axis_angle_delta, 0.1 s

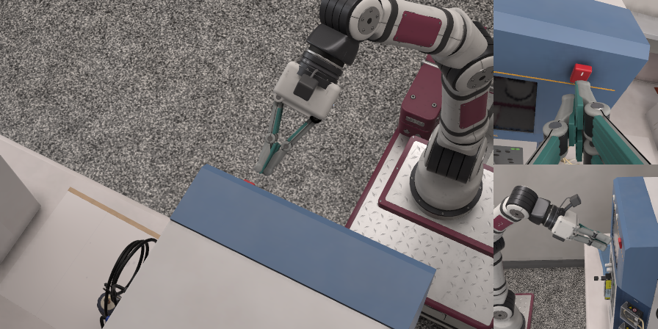R 745 -194 1562, 87 -12 -48, 0 -97 23, 0. Camera 1168 114 2576, -36 -29 -89, -48 87 -9

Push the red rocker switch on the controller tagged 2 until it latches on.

position: 1.3 -0.1 -0.2; rotation: -0.43 -0.90 -0.12 0.3; gripper: 0.0
